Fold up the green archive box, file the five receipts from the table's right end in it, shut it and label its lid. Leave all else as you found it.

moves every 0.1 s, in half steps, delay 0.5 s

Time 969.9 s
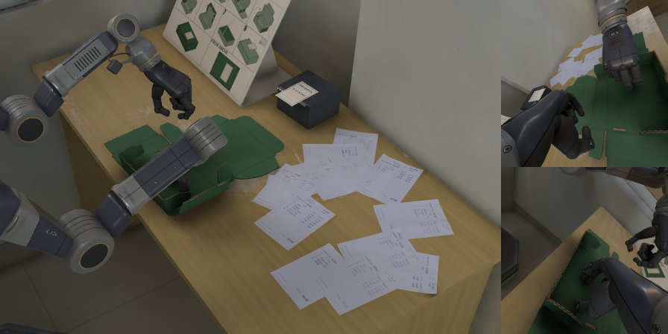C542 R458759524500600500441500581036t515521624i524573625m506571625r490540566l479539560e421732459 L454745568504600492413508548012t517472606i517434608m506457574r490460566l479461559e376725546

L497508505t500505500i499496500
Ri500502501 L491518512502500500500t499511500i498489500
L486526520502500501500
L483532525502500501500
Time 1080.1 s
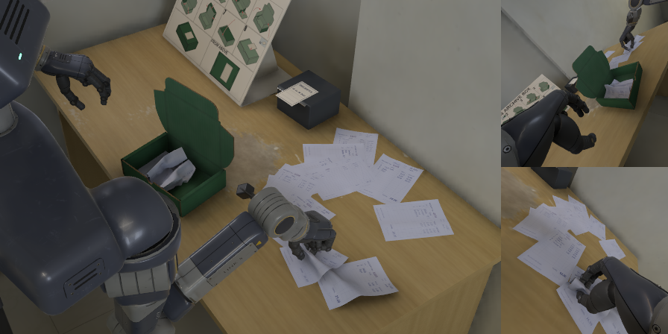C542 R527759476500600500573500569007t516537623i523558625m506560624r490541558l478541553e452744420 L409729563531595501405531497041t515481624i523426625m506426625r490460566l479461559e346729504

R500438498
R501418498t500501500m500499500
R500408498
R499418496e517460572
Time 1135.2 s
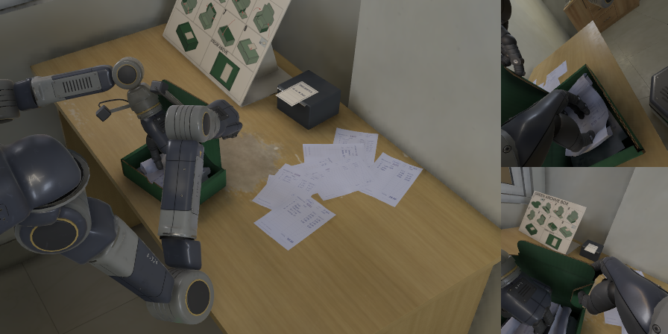C542 R477725530480589540568483571001t515544620i523560623m506560622r490540563l479539557e468734430 L451759537499600501425499566030t515476624i524431625m506431625r490460566l479461560e359720550

Lt500498500i500501500r500500497l501499498
Rt502522490i497486495m499488495l500501499 Lt499502501m500500501l500500498
Lt499503501i500499501m500499501r500500497l500500498
Rr499501499l500501499 Lt499503501r500499498l500500498
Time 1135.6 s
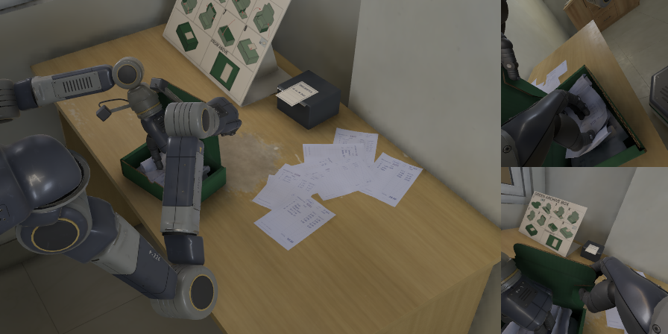C542 R477725532480589541568483571000t514543621i523558623m506558623r490540559l479539554e470733431 L451759537499600501425499566018t516468623i523435624m506436624r490460564l479461558e359720550

Lr500499500l500499500
Ll500500501
Rt501522489r500501499l500501499 Lt500502501r500500502l500500502
Lt500503501r500500502l500501502
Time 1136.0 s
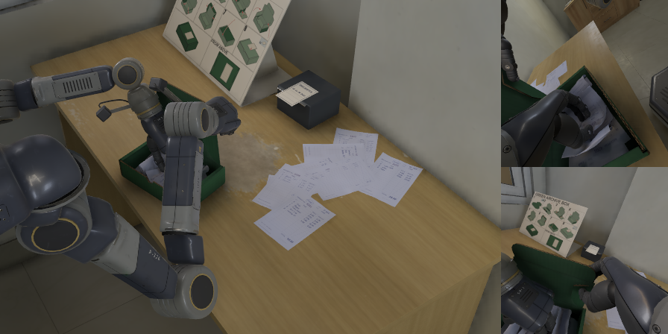C542 R477725532480589541568483571000t514543621i524558624m507558623r491541557l479540552e470733431 L452759537499600501425499566014t516466623i523436624m506437624r490460561l479460556e359720550

Lm500499501r500500502
hold
Lr500500502l500500501
Rt500516493i498489496m499490496r500501500
R501500504t500506498i499496499m499497499r500501500
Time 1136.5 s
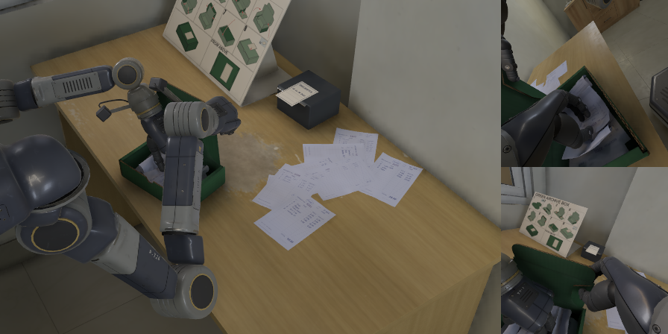C542 R477725532480589541568482571000t514543621i523558624m507558623r490542556l478541551e470733431 L451759537499600501425499566015t516467623i523437625m506437624r490459562l479461557e359720550

R503500503t500499500i500501500m500501500r500499500
R504498499t500498500i500502500m500502500r500499500 Ll501500501
R506494492t500500499i500500499m500500499
R512488483t500500499i500500499m500500499
R518482473t500497500i500503500m500503500l500500501
R527474465t501487501i500510500m500510500r500498503l500499503
R535470459t501487502m500508501r500499506
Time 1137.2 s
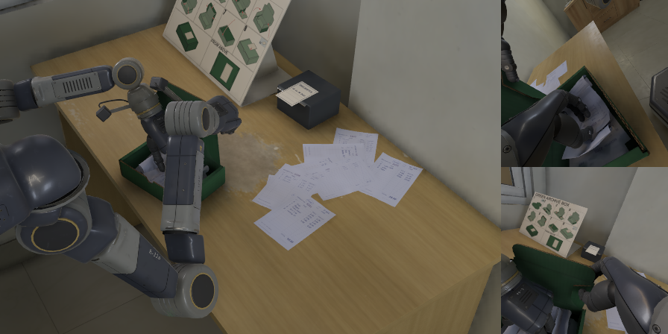C542 R477724533480589541568483572003t514542622i523559625m507559624r490542556l478541551e470733431 L451759537499600501425499566015t516467624i523437625m506438624r490459564l478461558e359720550

R542468453t501487502i500510500m500508501r500499505l501498506
R543472455i501503500m499503501l500500504
R527482473t500496501i501500501r500500502l500500503
Rr500500502l500500502
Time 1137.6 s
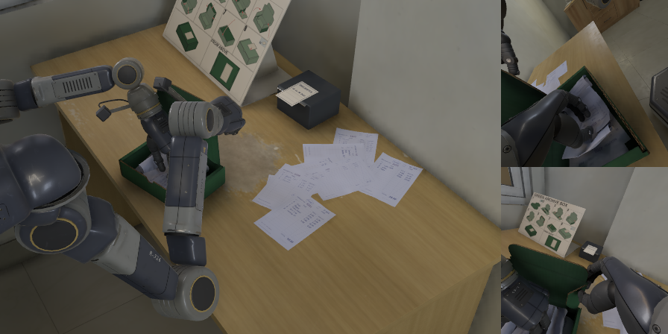C542 R481722528480589541568483572009t514538622i523563625m507562624r490542556l478541551e471732429 L451759537499600501425499566016t516467624i523437625m506437624r490459565l479461558e359720550

R500500500t500499500r500500502
Rr500500502
Rr500500502l501500501
Rr500500502
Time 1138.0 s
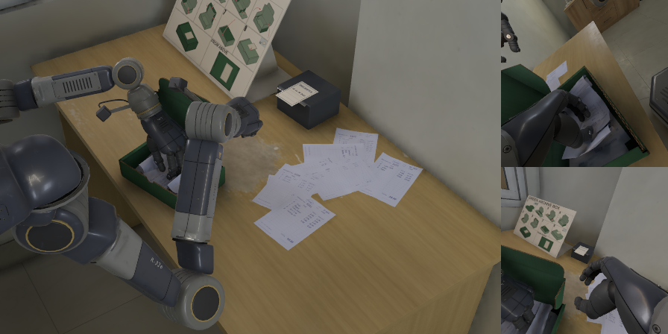C542 R490715519480589541568482571033t515524624i524572625m506571625r490540562l478540557e474731425 L452759537499600501425499566016t516468624i523437625m506438624r490459565l479461558e359720550

L491498498t499503501m500498501
L486474491t499506501i501496501m500495501r500501501
L482434486t499508500i501494500m500493500l500500501
L480396486t500507500i500494500m500493500e500464527
R489500490500498498500t500503500i499497500m500499500 L472392496498488499500t500505500e488466526
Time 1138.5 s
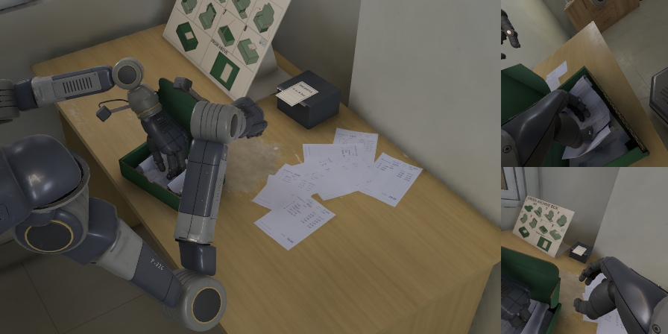C542 R490715519480589541568483572034t515523624i524571626m506571625r490540565l479540559e474730425 L452759537499600501425499566016t516468624i523437625m506438624r490459565l479461558e359720550

R475508481500492498500t501512498i499493499m500495499r500500498l500500499 L461412519491468496500e460488512
R459514473496476493500t501505499i499496499m500498499r499500500l500499500 L451438538484452493500i500499500e437512494
R449518469494456485500t500498501i500501500m500499501r500500501l500499501e491508471 L444458550482444492500e427526480
R445520468493444481500m500501501 L441468553481442490500e427532470
